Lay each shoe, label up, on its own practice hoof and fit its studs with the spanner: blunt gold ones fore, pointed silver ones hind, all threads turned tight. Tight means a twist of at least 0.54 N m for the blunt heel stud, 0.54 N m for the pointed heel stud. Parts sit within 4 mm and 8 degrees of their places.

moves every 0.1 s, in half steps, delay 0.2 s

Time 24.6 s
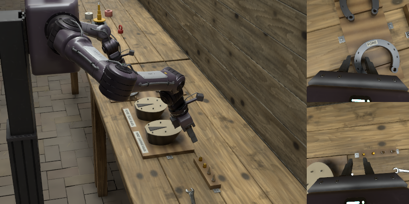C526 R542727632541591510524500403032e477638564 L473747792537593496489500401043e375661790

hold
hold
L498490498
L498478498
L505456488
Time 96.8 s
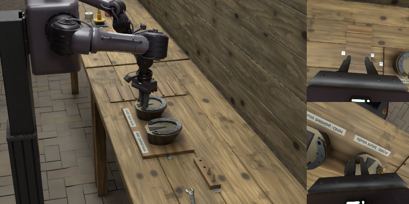C526 R495731704500600500429500571013e503636636 L490712785541591510525499403044e395628805

R500498498500454500500e501482508
R498498498500416500500
R498498496500398500500
R498498496500396500500e499468514
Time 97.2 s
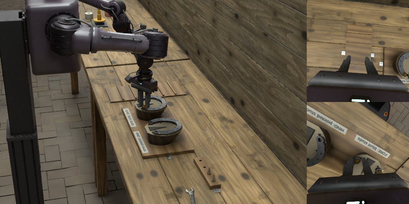C526 R495731705500600500419500559026e503635637 L490713785541591510525499403044e395628805

R498498498502394500500
R498498498500394500500
R500500496500396500500e495466518
R500498498500396500500
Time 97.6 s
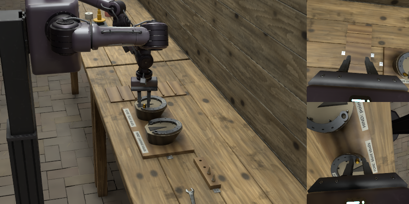C526 R495731705500600500401500484026e503628639 L490712785541590510525499403044e395627805

R498498498500394500500
R498498498500394500500e491466521
R498498498500396500500
R500498498500396500500
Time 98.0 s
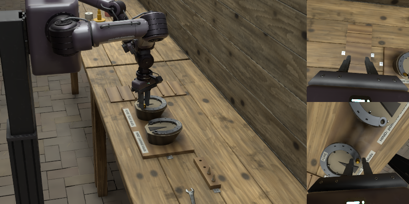C526 R495731705500600500443500418026e502621643 L490713785541591510525499403044e395628805

R500500496500394500500e486466525
R498498496502394500500
R498498498502394500500e491482515
R498498498500396500500e498500504
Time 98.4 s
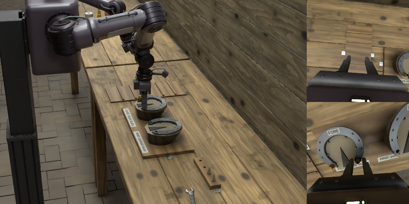C526 R495731705500600500519500402026e500613648 L490712785541591510525499403044e395628805

R500498498500396500500e498502504
R500500496500396500500e498502504
R498498498500394500500e500504502
R498498498500394500500e502506500
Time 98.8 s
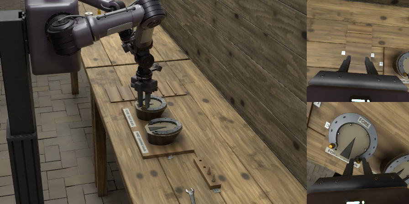C526 R495731705500600500584500446026e499610649 L490713785541591510525499403044e395628805

R498498498500394500500e498500504
R498500496500394500500e498500504
R498500496500396500500e500500500
R500498498500396500500e500504502
